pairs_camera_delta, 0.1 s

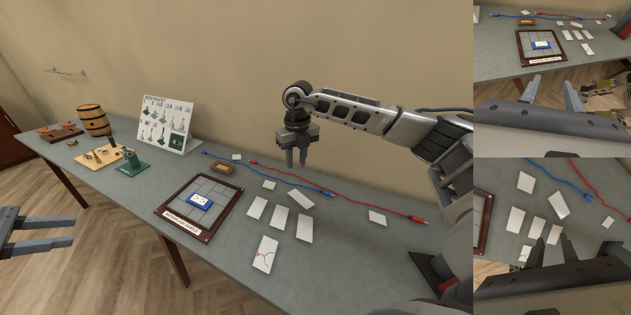R 191 15 520, 18 83 54, 97 -25 6, 31. L -359 156 343, 67 21 72, 58 46 -67, 44. Base. Camera 522, 0 -83 -56

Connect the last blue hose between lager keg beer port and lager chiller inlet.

R: position x=+43 y=+4 z=+17 rotation rx=-6.5 ry=-9.1 rz=-8.3 | L: position x=+0 y=+0 z=+0
